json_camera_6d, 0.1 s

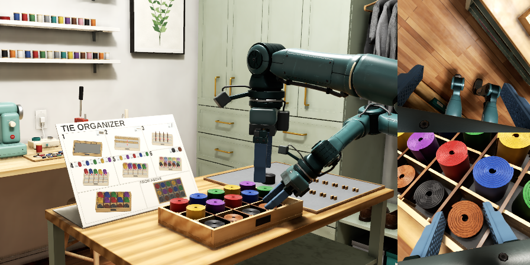R 198 199 1243, -72 68 16, 6 -16 98, 54. L 125 70 854, -2 99 16, 24 -15 96, 110. Base. Camera 443, 2 -99 -16
{"right": {"position": [0.198, 0.199, 1.243], "rotation": [-0.692, -0.718, -0.075, 0.062, -0.162, 0.985], "gripper": 0.054}, "left": {"position": [0.125, 0.070, 0.854], "rotation": [-0.971, -0.054, 0.233, 0.239, -0.149, 0.960], "gripper": 0.110}, "base": [0.000, 0.000, 0.000]}

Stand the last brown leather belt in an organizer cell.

{"right": {"position": [0.198, 0.177, 1.242], "rotation": [-0.693, -0.717, -0.076, 0.061, -0.162, 0.985], "gripper": 0.055}, "left": {"position": [0.125, 0.070, 0.854], "rotation": [-0.971, -0.054, 0.233, 0.239, -0.149, 0.960], "gripper": 0.110}, "base": [0.000, 0.000, 0.000]}
